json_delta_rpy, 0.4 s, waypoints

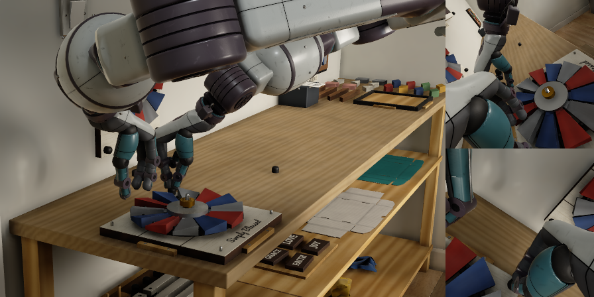R 674 224 48, 4 2 -100, 97 24 4, 0, tips 21 49 153, 26 63 155, 9 54 90. L 600 394 96, 0 0 -100, -30 95 0, 38, tips 21 -28 153, 34 -87 155, 9 -87 155. Base. Camera -402 1255 531, 65 -72 -27, -74 -67 2

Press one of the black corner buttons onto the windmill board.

{"right": {"position": {"x": -1.5, "y": -0.5, "z": -24.2}, "rotation": {"roll": -0.4, "pitch": 0.0, "yaw": 0.1}, "thumb": {"thumb_x": 3.2, "thumb_y": 27.2, "thumb_z": -11.0}, "index": {"index_x": 4.1, "index_y": -26.2, "index_z": -12.4}, "middle": {"middle_x": 0.0, "middle_y": 0.0, "middle_z": -6.2}}, "left": {"position": {"x": 1.8, "y": -0.3, "z": -1.3}, "rotation": {"roll": 0.0, "pitch": 0.1, "yaw": 0.0}, "thumb": {"thumb_x": 0.2, "thumb_y": 0.0, "thumb_z": 0.1}, "middle": {"middle_x": 0.0, "middle_y": -0.2, "middle_z": 0.1}}, "base": {"forward": -0.1, "left": -0.1, "turn_left": 0.0}}
